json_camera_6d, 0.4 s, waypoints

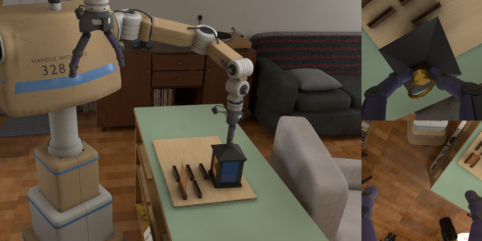R -216 -141 970, -7 89 46, 72 -27 64, 126, tips 0 -74 146, 0 74 147. L 197 85 1482, -6 90 44, 27 -41 87, 19, tips 0 17 145, 0 -18 146. Base. Camera 939, 6 -89 -46
{"right": {"position": [-0.216, -0.141, 0.970], "rotation": [-0.692, -0.371, 0.620, 0.719, -0.273, 0.639], "gripper": 0.126, "thumb": [0.000, -0.074, 0.146], "index": [0.000, 0.074, 0.147]}, "left": {"position": [0.197, 0.085, 1.482], "rotation": [-0.960, -0.172, 0.220, 0.273, -0.406, 0.872], "gripper": 0.019, "thumb": [0.000, 0.017, 0.145], "index": [0.000, -0.018, 0.146]}, "base": [0.000, 0.000, 0.000]}

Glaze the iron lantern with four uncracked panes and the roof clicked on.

{"right": {"position": [-0.217, -0.141, 0.970], "rotation": [-0.692, -0.371, 0.620, 0.719, -0.273, 0.639], "gripper": 0.126, "thumb": [0.000, -0.074, 0.146], "index": [0.000, 0.074, 0.147]}, "left": {"position": [0.196, 0.096, 1.488], "rotation": [-0.960, -0.171, 0.221, 0.273, -0.406, 0.872], "gripper": 0.004, "thumb": [0.000, -0.013, 0.127], "index": [0.000, 0.026, 0.117]}, "base": [0.000, 0.000, 0.000]}
